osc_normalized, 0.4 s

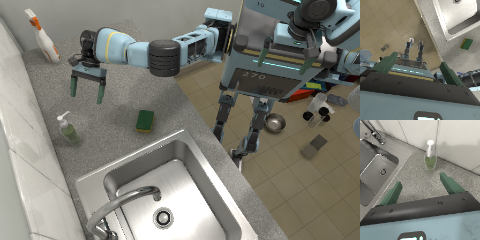R 381 -667 1099, 69 -5 -73, -7 -100 -1, 98. L 297 -33 1360, 0 0 -100, 0 -100 0, 110. Camera 870 -225 1898, -51 -8 -85, -22 97 4

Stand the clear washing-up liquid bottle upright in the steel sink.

[0.156, -0.303, -0.336, 0.005, -0.259, 0.356, -0.67, 0.000, 0.000, 0.000, 0.000, 0.000, 0.000, -1.00]
